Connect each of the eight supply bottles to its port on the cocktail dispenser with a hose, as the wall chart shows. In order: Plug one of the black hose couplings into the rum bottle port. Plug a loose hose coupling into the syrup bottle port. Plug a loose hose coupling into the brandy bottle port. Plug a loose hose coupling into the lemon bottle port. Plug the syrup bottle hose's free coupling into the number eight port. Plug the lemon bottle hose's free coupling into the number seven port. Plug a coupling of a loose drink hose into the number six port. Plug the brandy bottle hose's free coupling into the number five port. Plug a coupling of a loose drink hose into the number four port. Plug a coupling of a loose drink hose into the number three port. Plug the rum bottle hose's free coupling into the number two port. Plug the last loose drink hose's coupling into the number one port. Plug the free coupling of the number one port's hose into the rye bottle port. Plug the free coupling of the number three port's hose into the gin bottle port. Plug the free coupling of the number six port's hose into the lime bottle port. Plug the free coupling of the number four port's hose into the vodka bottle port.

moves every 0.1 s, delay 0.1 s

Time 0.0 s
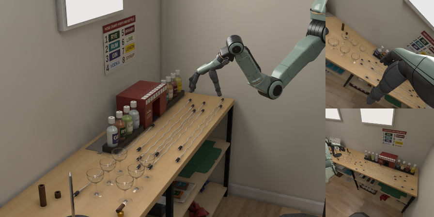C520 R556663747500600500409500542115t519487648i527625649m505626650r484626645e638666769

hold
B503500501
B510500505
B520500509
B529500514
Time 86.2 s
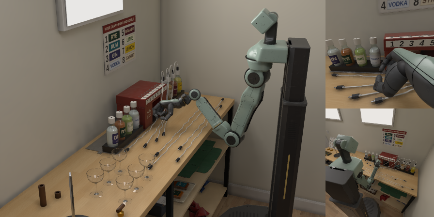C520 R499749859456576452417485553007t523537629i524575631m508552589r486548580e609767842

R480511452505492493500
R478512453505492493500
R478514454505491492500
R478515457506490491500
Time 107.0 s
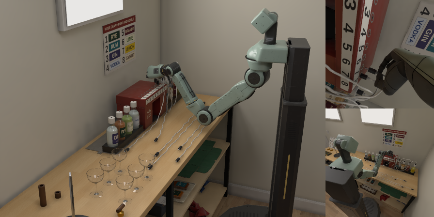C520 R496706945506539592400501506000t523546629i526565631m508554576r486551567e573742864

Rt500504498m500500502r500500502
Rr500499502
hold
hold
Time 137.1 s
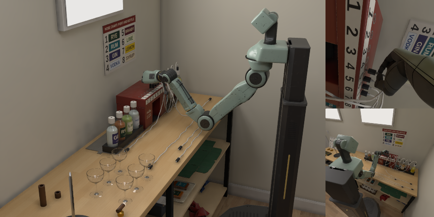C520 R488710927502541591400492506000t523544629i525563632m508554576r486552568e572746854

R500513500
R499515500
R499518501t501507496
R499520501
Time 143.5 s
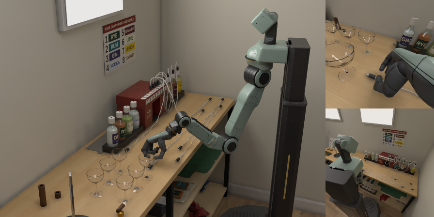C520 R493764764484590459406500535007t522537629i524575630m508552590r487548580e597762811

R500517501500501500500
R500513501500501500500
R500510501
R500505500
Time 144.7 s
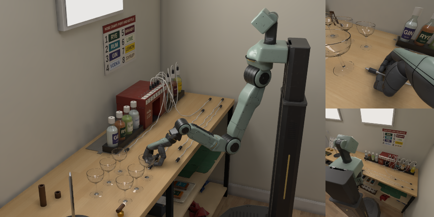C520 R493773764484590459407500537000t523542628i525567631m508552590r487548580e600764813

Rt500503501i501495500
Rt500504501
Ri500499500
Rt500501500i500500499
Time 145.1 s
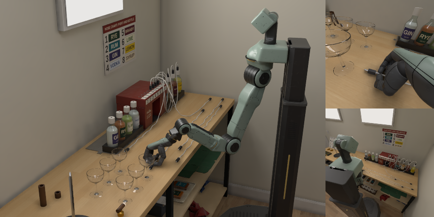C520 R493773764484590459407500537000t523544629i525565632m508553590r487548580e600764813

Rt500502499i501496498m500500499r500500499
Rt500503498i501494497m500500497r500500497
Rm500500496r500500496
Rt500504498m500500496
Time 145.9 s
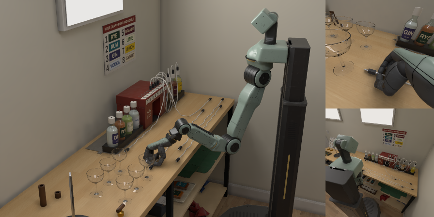C520 R493773764484590459407500537000t523544628i525563631m508553583r487548574e600764813

R498481508510503498500m500500496r500501497
R495473518514503498500t500506498i501494497m500500497r500501497
R494470529516503498500t500507497i501493496m500501497r500501497
R492469536516503498500
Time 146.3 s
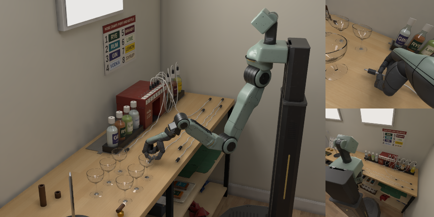C520 R492765771485596475408496540000t523544629i525563631m508553578r487549570e595761809

R491471540515502498500t501508496i502492495m500501498r500501498
R491474542514502498500r500502499
R491476543514503498500
R491476543514503498500
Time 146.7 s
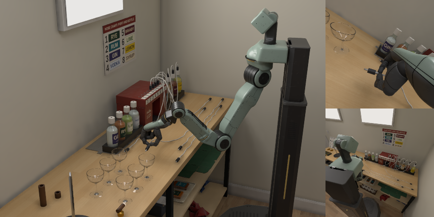C520 R488753790487599497410490542000t523544629i526563631m508554576r487551568e586756808

R491477543514503497500
R491477543513503497500
R491476543513503498500
R492475543512503498500
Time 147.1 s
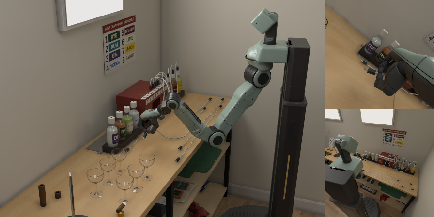C520 R485743809491598516411485543000t523544629i526563631m508554576r487552568e578751810

R493475542512503497500
R494474542512503496500
R494474541512504496500
R495473541511504496500
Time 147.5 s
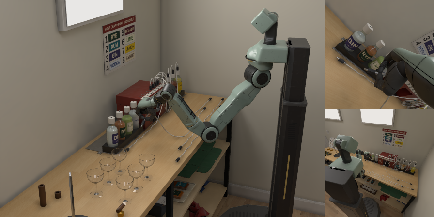C520 R482730831498593536412481545000t523544629i526563631m508554576r487552568e567744814

R496472541511504496500
R498472541511504495500
R499472541510504494500
R499472541509505494500
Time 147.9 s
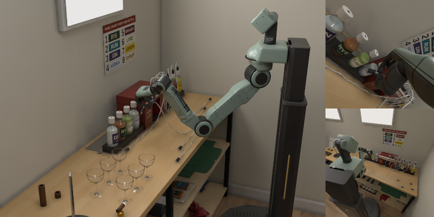C520 R481719848507587548414481547000t523544628i526563631m508554576r487552568e561739817

R500473541509505494500
R502475542509505493500
R503477544509505492500
R504479545509505492500
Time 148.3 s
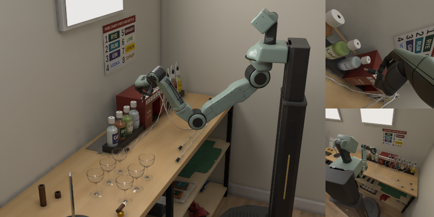C520 R483706869522578559416485552000t523544628i526563631m508554576r487552568e552729825

R504481546508505492500
R504485548508505491500
R504490549508506490500
R504495549508506490500
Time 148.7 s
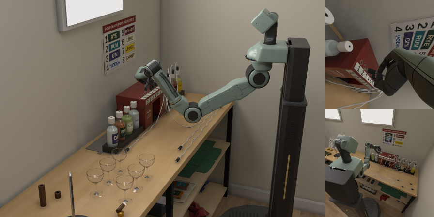C520 R485699888535568564418489556000t523544628i526563631m508554576r487552568e549724832

R504500549508506489500
R502505545508506489500
R500510539507505490500
R498513530507504491500
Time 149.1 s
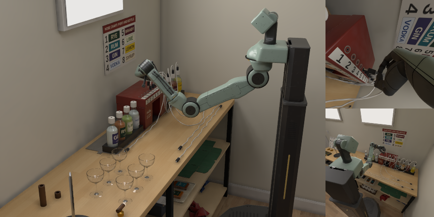C520 R487699909552553566423496564000t523544628i526563631m508554576r487552568e547720842

R497514522507504492500
R495513513506504493500
R495511508504503495500
R497507503502501497500t500506497i501493496
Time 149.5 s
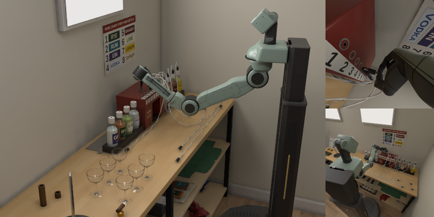C520 R486705918563540566428500569000t523544628i526563631m508554576r487552568e547718846

Rt500504498i500495497
Rt500503499i500496498m500500501
R500500500m500499502r500499501
hold
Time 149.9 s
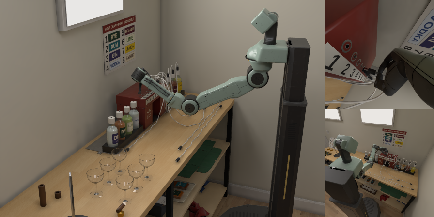C520 R486705918564539567428500569000t523544629i525563631m508554576r487552568e547718846

Rr500499502
Rm500500501
hold
hold
hold
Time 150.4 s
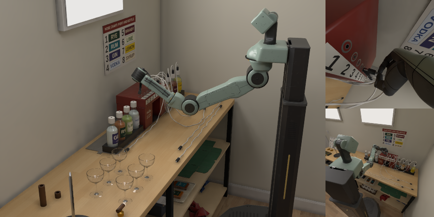C520 R486705918564539567428500569000t523544629i526563631m508553578r487551570e547718846

hold
R500504500503500503500
R500508499504500506500
R500509499503500504500t500504498
R500506500
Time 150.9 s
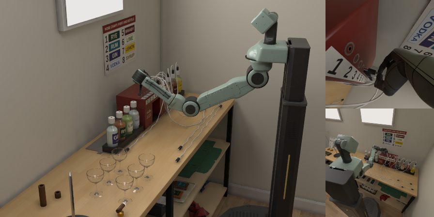C520 R486707918562540568428494569000t523544629i526563631m508553578r487551570e549722845

R500505500
R500504500
R500503500
Ri500495497
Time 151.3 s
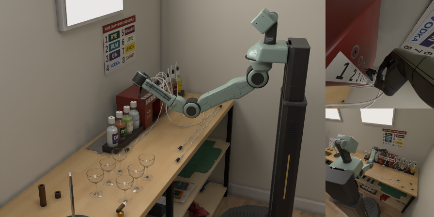C520 R486709918561539568428493569000t523544629i526563631m508553578r487551570e549722845

Rt500505498m500500499r500500499
Ri501494497
R500502501t500507497i501493496m500501498r500501498
R500506500i502492496
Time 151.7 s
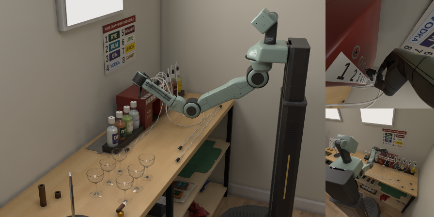C520 R486709918561539568428493569000t523544629i525563631m508553577r487551569e549723845

R499510500t501508496i502492495
R499514500
R499515501
R499519501
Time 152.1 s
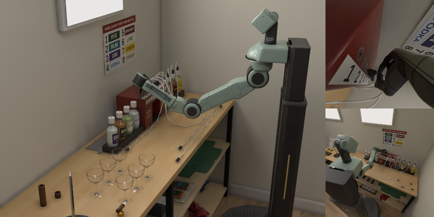C520 R485712918561540569428492569000t520544628i526563631m508554576r487552568e550724845

R499521501
R499517501
R499518500
hold
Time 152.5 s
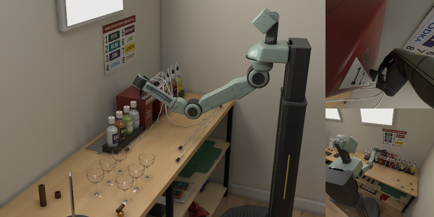C520 R486714918561540569428491569000t519545628i526564631m508554576r487552568e550724845

hold
R499512500
R499506500
R499502500
R499499500
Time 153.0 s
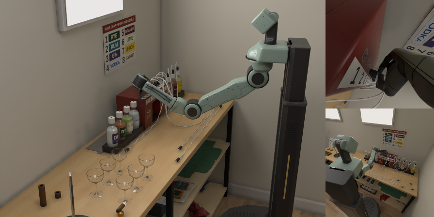C520 R485713918561540568428493569000t519545628i526564631m508554576r487552568e550724845

R500499500t504504498i500496497m500499503r500499502
R500499500t503498500i499505499m500500507r500499506
Rt503494501i498511500m500497510r500496509
Rt502493501i498511500m500499509r500497508
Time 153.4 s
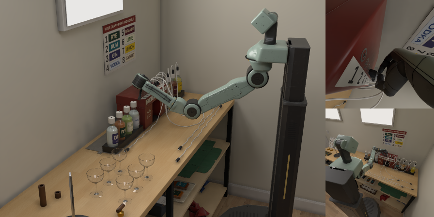C520 R485713918561539568428493569000t521543628i525566630m508553581r487550572e550724845

Rm500500506r500499506
Rm500501503
hold
hold
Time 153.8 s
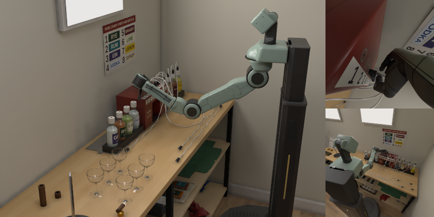C520 R485713918562539568428493569008t522537629i524576631m508553589r487549579e550724845

hold
R494492492499499501500
R490483484497497503500
R493476478493495506500
R500474474490492508500
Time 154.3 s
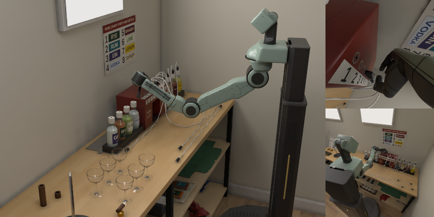C520 R482707912557546569425494566008t522537629i524576631m508553589r487549579e548721843

R507475469489491510500
R512480465489492511500
R514490462489492511500
R516499461489492511500
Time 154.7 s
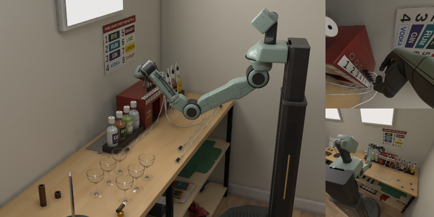C520 R486699897538564566418490556008t522537629i524576631m508553589r487549579e549724838

R517509460488493510500
R517518461488493510500
R515527464488493509500
R515533466488493508500
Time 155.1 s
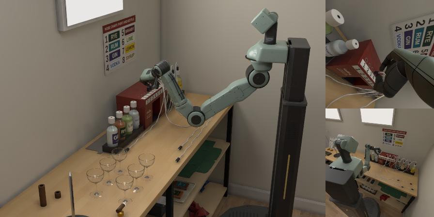C520 R491705882520578559414486548008t522537629i524576631m508553589r487549579e554731834

R514537468487493507500
R513539470487493507500
R514540472487493506500
R515540472487493505500
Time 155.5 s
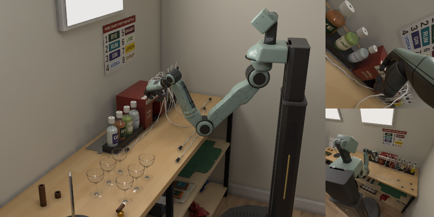C520 R497723866503590544410483540008t522537629i524576631m508553589r487549579e570748831

R516539472486492504500
R518537471484492504500
R521533470483493503500
R523529469484493502500
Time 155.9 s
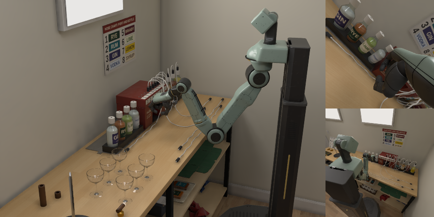C520 R503738853494596526407485533008t522537629i524576631m508553589r487549579e582756831

R526525468483492501500
R529522468483492500500
R530519469483493499500
R531517469482494499500
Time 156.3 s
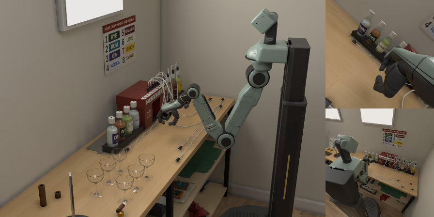C520 R514748838490599502404490525008t522537629i524576631m508553589r487549579e597764831

R532516470482494499500
R531517472482493499500
R528519477482494498500
R524521481483494498500
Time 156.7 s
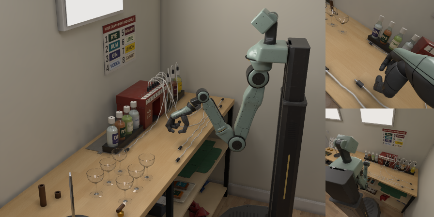C520 R529756823492596473401496516008t522537629i524576631m508553589r487549579e618770832

R516520488485495499500
R508516495488497499500
R503509499493499499500
hold
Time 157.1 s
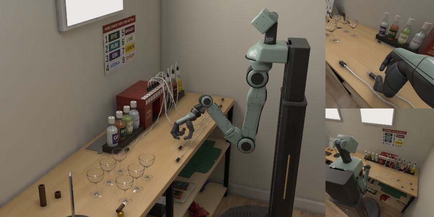C520 R534762819495590457401500511008t522537629i524576631m508553589r487549579e628771831

hold
hold
R500511499
R500521499
R500522499
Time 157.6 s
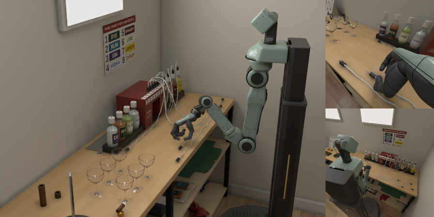C520 R534764819495590456401500511008t522537629i524576631m508553589r487549579e630771831

R501518500500501501500
R501514500
R500511500
R500506500
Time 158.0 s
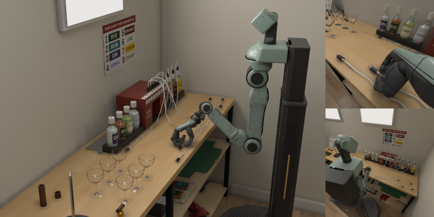C520 R534772819494590456401500512008t522537629i524576631m508553589r487549579e637771829

hold
Rt499504500i500497500
Rt499505500i500495500
hold
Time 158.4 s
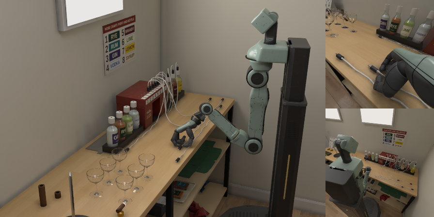C520 R534773819494590456401500512006t523539628i524574630m508553589r487549579e638771829

Ri501495500
Ri501495500
Ri501495500
Rt499503500i500495500
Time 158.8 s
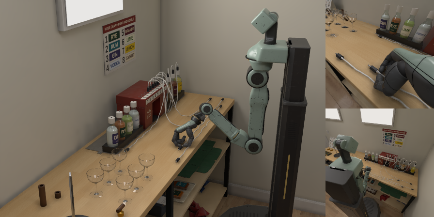C520 R534773819494590456401500512000t523541628i525567631m508553589r487549579e638771829

Rt499503501i500495500
Rt499504501i499500500
Rt499504500i500501500
Rt499505500
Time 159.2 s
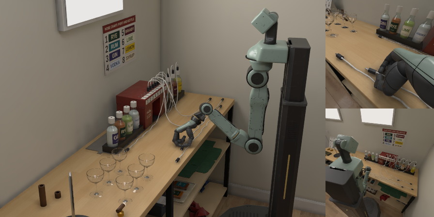C520 R534773819494590456401500512000t523543629i525565631m508553589r487549579e638771829

hold
Rt499504500
Rt499504500
Rt499504500
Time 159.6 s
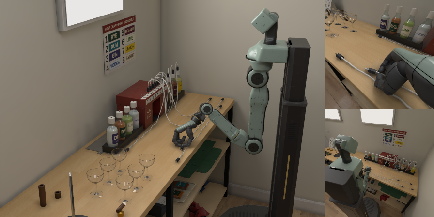C520 R534773819494590456401499512000t523545629i525567631m508553589r487549579e638771829

Rt499504500
Rt499500499
Rt500502498i501496498m500500499r500500499
Rt500503498i501495497m500500497r500500497
Rt500505498m500500496r500500496
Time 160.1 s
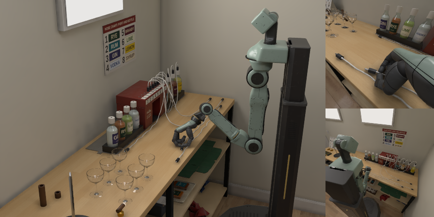C520 R534773819494590456401500512000t523545628i525566631m508553589r487549579e638771829

Rt499504499m500500496
Rm500500496r500500497
Rt500505498i501495498m500500496r500501497
Rm500500496r500501497
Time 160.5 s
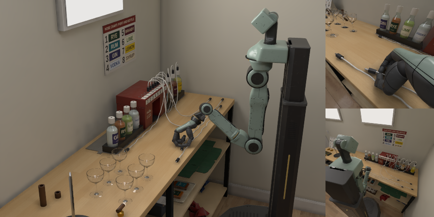C520 R534773819494590456401500512000t523546628i525566630m508553584r487549575e638771829

Rt500506498i501494497m500500497r500501497
R499498500503501499500m500500497r500501497
R498490501507503499500t500507497m500501497r500501497
R495482505511504500500t500507497i501493497r500501497
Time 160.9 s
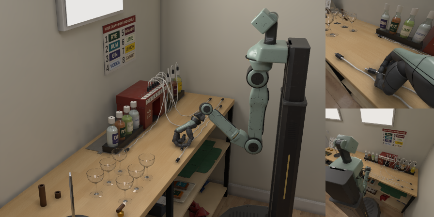C520 R534773819495591458401500513000t523546628i525565631m508553580r487550571e637771829

R492477512515504500500i501493496m500501498
R488476518517504499500
R485476523517505499500m500500499r500501499
R482477526517505499500m500500499
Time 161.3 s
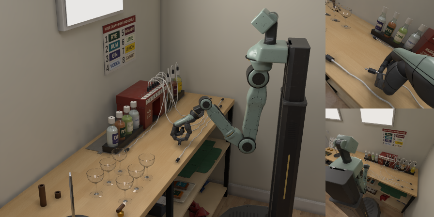C520 R531764825493597478402497519000t523546628i525565631m508554577r487551568e626771830

R480478529517505499500
R478479531517505499500
R478479532517506499500
R478478533517506498500
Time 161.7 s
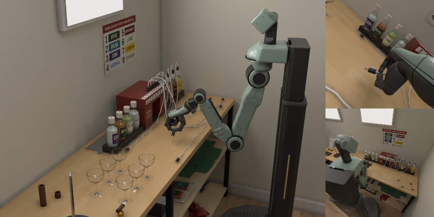C520 R521753840494600506404492526000t523546628i525565631m508554576r487552568e604767831

R479476533517506498500
R480474532517506497500
R481471531517506497500
R483468531517506496500
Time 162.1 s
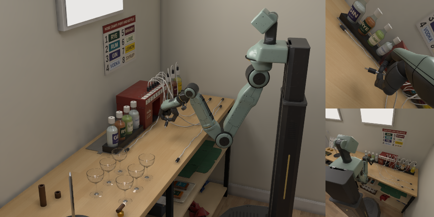C520 R514744854499596528406490532000t523546628i525565631m508554576r487552568e592762831

R486466531516507495500
R487464530515507494500t500507497
R487462530515507494500
R487462530514508493500
